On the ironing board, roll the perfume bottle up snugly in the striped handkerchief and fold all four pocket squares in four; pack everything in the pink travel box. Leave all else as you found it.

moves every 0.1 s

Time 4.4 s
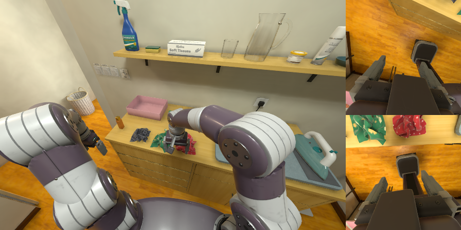C542 R503635330500600499599500487094e534543279 L400636329500600499599500488094e439542284 E507542

R501499499 L501499499
R509499497 L498501505503501500500
R521500493 L493503513509502499500
R528500491 L491505518512502498500
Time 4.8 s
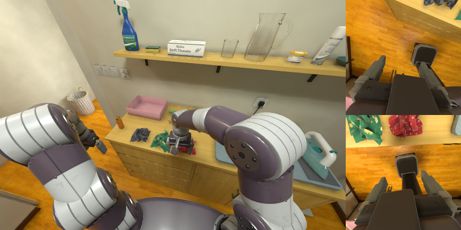C542 R508636328499600499599500487094e536542278 L398637333502600507599500486094e437543285 E507542

R530499490 L490506521513503497500
R530499491 L490507522513503498500
R531500491 L491508523513502498500
R531500491 L492508524514502498500
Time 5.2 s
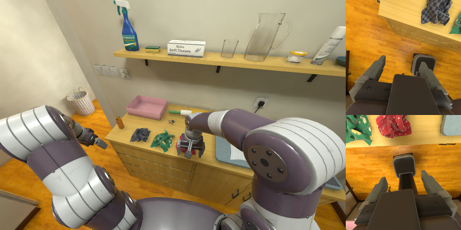C542 R521636325499600499599501487094e541539273 L394641343506597525598498482094e432546288 E507542

R531499491 L493508525514503498500
R531499491 L493508525514503498500
R531500491 L493508525514502498500
R531500491 L493508526514502498500
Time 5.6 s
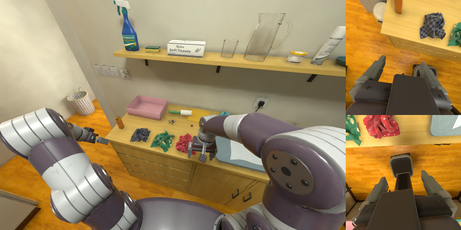C542 R533636322499600500599501487094e546538267 L391645354511590542597498478094e426550292 E507542

R531499491 L494508527514502498500
R531499490 L495509527513503498500
R531500490 L495509527513503498500
R531500491 L496510528514502498500
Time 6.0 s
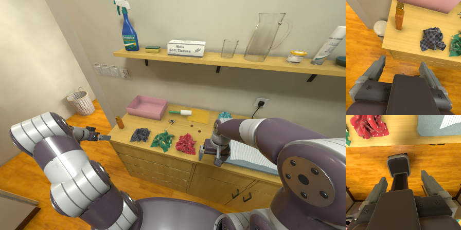C542 R546636318499600500599501487094e549537263 L388649366516580557596499473094e419557297 E507542

R531500491 L497510528513502498500
R531500491 L498510529512502497500
R531500491 L498511530512502497500
R531500491 L498512532512502497500
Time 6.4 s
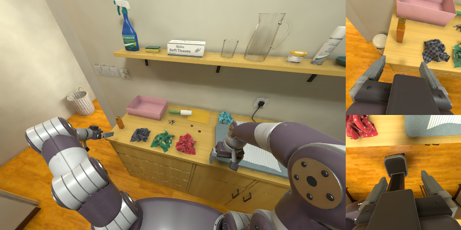C542 R558636315499600500599501487094e550537260 L387654379522569569595499470094e413567303 E507542

R531500491 L499513532512501497500
R531499491 L500513533512501497500
R531499491 L501514534512502497500
R531500491 L502514534512502497500
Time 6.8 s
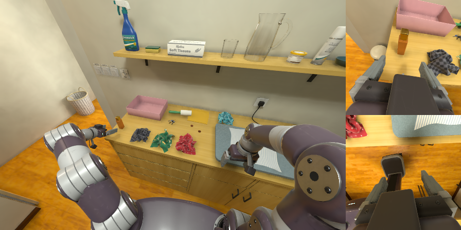C542 R571636311498600500599502487094e552537259 L387661394528556578594499467094e408581310 E507542

R531500491 L502514534512502497500
R524500493 L502510526509501498500
R512500496 L502504511505500499500
L501499501
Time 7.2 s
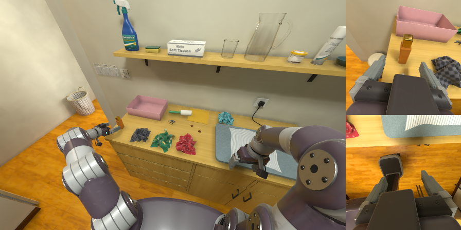C542 R578636309499600500599501487094e553537260 L387665402531547583594500465094e406593315 E507542

hold
R501499498
R501499499
hold
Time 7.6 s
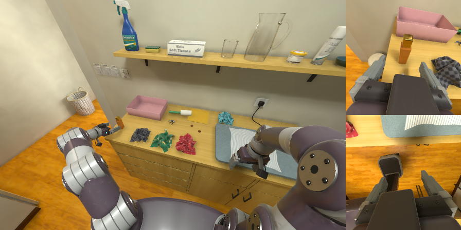C542 R578636309500600500599500487094e553537260 L387665403530547583594500466094e406593316 E507542

R502499499 L501498499
hold
hold
L502499500500500500476
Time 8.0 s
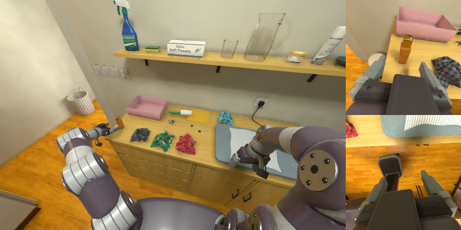C542 R578636309500600500599500487094e553537260 L387665403530547583594500466094e406593316 E507542

L504503508
L507508516
R501499499 L508510518
L507509517
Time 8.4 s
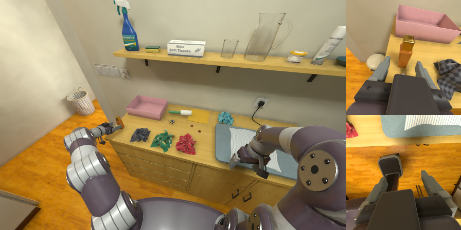C542 R578636309500600500599500487094e553537259 L390669409531547583594500465070e407598319 E507542

L506507515
L505506512500499500500
L505505509
L504503508
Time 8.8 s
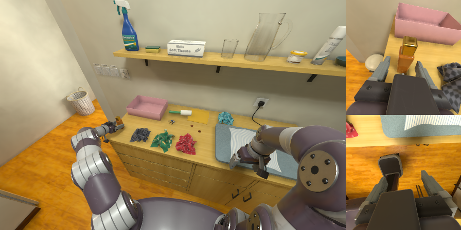C542 R578636309500600500599500487094e553537259 L392672414530547583594500466070e408603322 E507542

L503501505
L502501502
hold
L501499500
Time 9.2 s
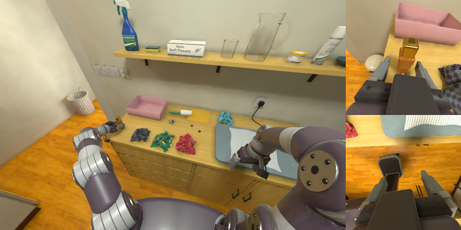C542 R578636309500600500599500487094e553537259 L392673416530547583594500466070e409604323 E507542

L501499499500500500460
L501498499500500500460
L501498499500500500460
L501498499500500500462
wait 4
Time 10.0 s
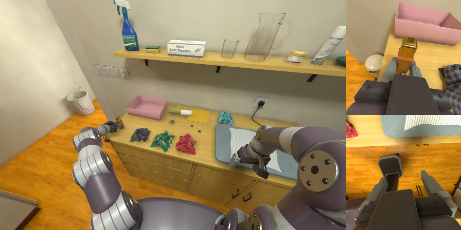C542 R578636309500600500599500487094e553537259 L392673416530547583594500466037e409604323 E507542

L501498498
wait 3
R501498499e501497501 L501496499
R501493499e501491502 L501491499e499492501
R501486498e500485501 L501484499e499486500
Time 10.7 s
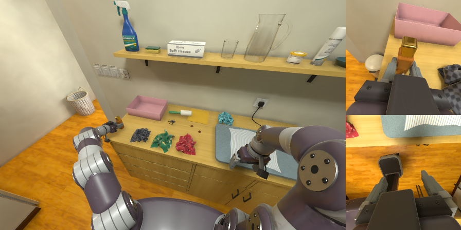C542 R579636309500600500599500487094e553537259 L392673415530547583594500466037e409604323 E507542

R501480498e500479501 L501478499e499480500
R501475498e500475500 L500472498e499475500
R501470499e499474498 L500467499e500471500
R501472499e499476498 L501470499e500474500
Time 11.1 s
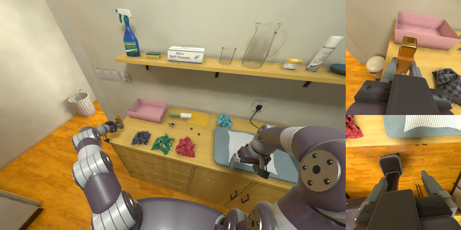C542 R578635309500600500599500487094e553537259 L392671416530547583594500466037e409603323 E507542

R501475499e499477499 L501474499e500477500
R501478498e500478501 L501477498e499479500
R501479499e500478501 L501477499e499479500
R501479499e500478501 L501477499e500479500
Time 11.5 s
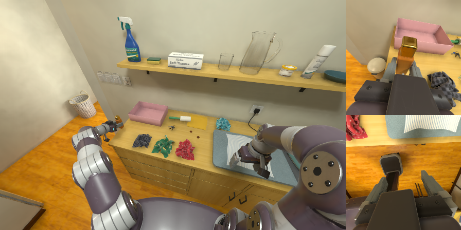C542 R578634309500600500599500487094e553537259 L392671416530547583594500466037e409603323 E507542

R501478498e500478501 L501477499e500479500
R501478498e500477500 L501476498e500478500
R501480498e501477502 L501479498e499480500
R501487499e502481504 L501485498e499486501
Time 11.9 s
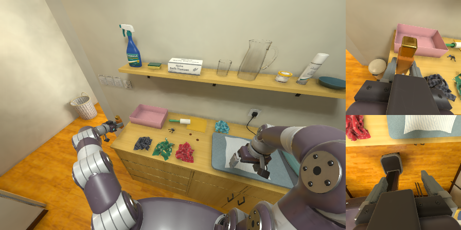C542 R578635309500600500599500487094e553537259 L392672415530547583594500466037e409603323 E507542

R501494499e501490503 L501492499
hold
hold
hold
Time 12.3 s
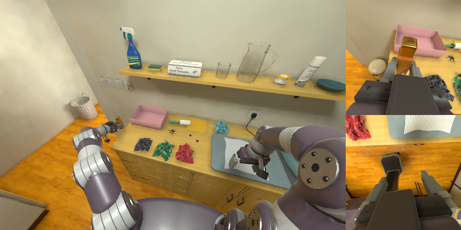C542 R578636309500600500599500487094e554537260 L392673415530547583594500466037e409604323 E507542

hold
hold
B501496499
B503489498
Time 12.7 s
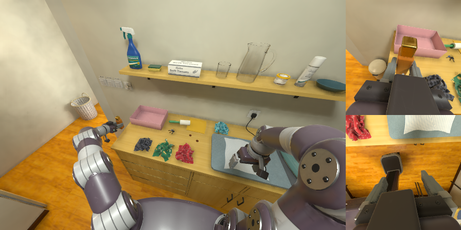C542 R579636309500600500599500487094e554537260 L392673416530547583594500466037e409604323 E507542

B506479496
B509470495
B511462493
B513455492
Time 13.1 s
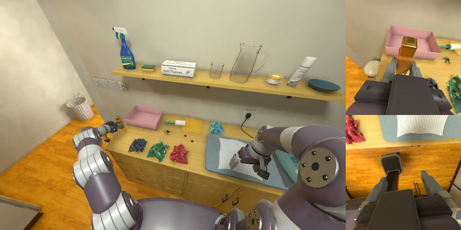C542 R580636309500600500599500487094e555537260 L393673416530547583594500466037e410603323 E507542

B514449490
B516443489
B517438489
B518435488
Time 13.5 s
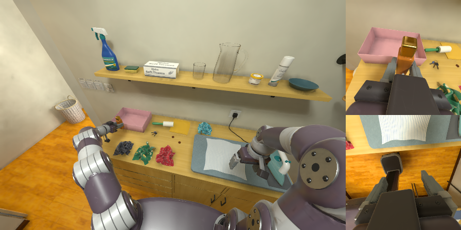C542 R579636309500600500599500487094e555537260 L393673416530547583594500466037e410604323 E507542

R503500499 B518433488
B519432487
B519433488
B519434488
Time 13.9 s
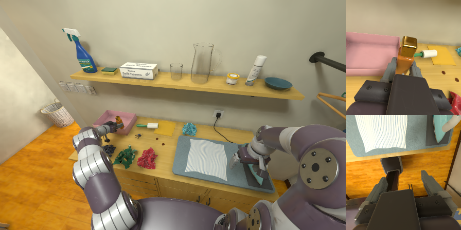C542 R578636309499600500599501487094e553537260 L392672415530547583594500466037e408604323 E507542

B517437488
B516442489
B515447490
B513453491
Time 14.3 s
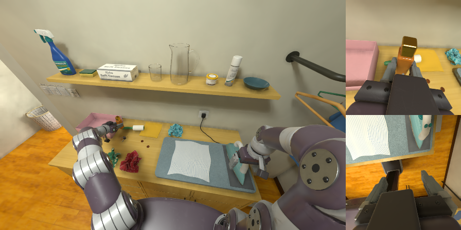C542 R578636309499600500599501487094e552537259 L391672415530547583594500466037e407604323 E507542

B511461493
B509469495
B507477496
B504485497
